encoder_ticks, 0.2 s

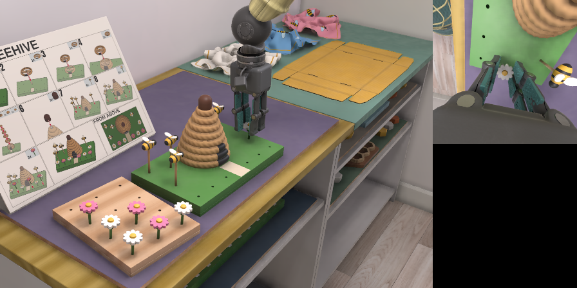R joints 148 12 -6 114 -12 -36 106, 645 -348 837, -6 0 -100, 95 -30 -6, 28. Torso joints 495. Camera 350 752 1414, 28 -83 -49, -94 -35 5
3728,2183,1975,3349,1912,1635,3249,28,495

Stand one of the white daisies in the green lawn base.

3727,2182,1975,3350,1913,1637,3249,40,495
